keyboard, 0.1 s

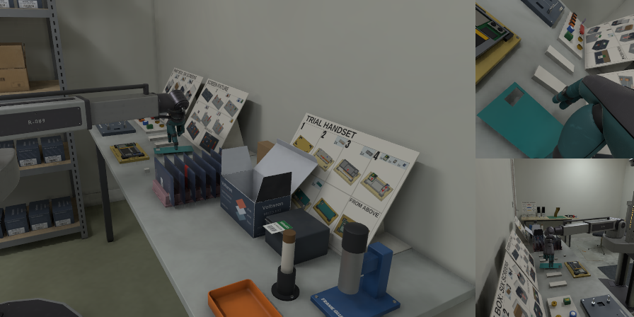R -263 502 1535, 5 100 2, -33 0 95, 83, tips 15 -1 122, 24 96 121, 7 97 123, -8 31 78, -18 32 70. Base. Camera 1345, 1 35 94, 100 -2 0

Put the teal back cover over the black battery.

> f2
